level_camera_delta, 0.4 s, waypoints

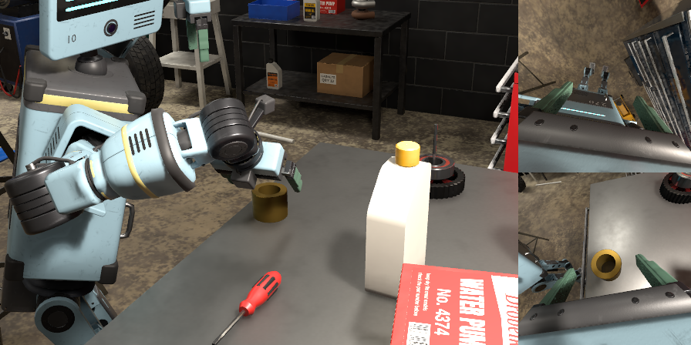R -12 513 1095, 24 71 66, 94 0 -35, 107. L -155 402 1572, 0 100 0, 29 0 -96, 110. Camera 590, -2 41 91, 100 4 0

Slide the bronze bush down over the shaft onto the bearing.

R503515506500500500489 L500500500
